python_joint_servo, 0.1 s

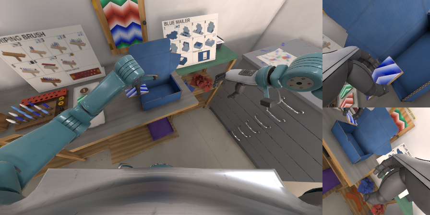R joints 63 80 -61 130 69 -48 12, 441 -267 189, 18 -1 -98, 75 64 14, 56, tips 15 11 124, 22 82 126, 4 82 125. L joints 49 18 -49 110 10 -113 68, 502 124 128, -1 1 -100, -93 -38 0, 50, tips 15 -13 124, 21 -78 125, 4 -78 126. Torso joints 338. Base. Head 0 57. Camera 127 0 540, 54 0 -84, 0 -100 0
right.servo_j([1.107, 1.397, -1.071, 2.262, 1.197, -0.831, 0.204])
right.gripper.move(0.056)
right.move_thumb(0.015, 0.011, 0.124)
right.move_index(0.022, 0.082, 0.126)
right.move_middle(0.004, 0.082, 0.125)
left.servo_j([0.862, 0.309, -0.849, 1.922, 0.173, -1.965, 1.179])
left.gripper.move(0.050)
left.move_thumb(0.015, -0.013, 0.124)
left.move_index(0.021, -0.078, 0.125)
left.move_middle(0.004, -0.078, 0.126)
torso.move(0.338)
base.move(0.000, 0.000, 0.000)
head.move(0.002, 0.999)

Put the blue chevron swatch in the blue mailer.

right.servo_j([1.109, 1.397, -1.070, 2.262, 1.200, -0.831, 0.204])
right.move_thumb(0.015, 0.012, 0.124)
left.servo_j([0.946, 0.191, -0.927, 1.721, 0.160, -1.894, 1.238])
left.gripper.move(0.035)
left.move_thumb(0.016, -0.029, 0.122)
left.move_index(0.021, -0.067, 0.123)
left.move_middle(0.004, -0.071, 0.124)
head.move(0.003, 0.998)
